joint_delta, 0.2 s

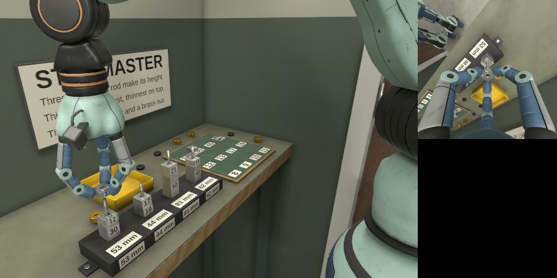R joints -34 17 105 -6 51 22, 378 260 115, 0 0 -100, 96 26 0, 24, tips 0 -19 146, 18 10 146, -18 10 146. Torso joints 271. Base. Camera 12 482 354, 54 -75 -38, -82 -58 -1

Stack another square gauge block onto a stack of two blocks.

R500501501500498505485t500508497i487495494m512494494 B500500500
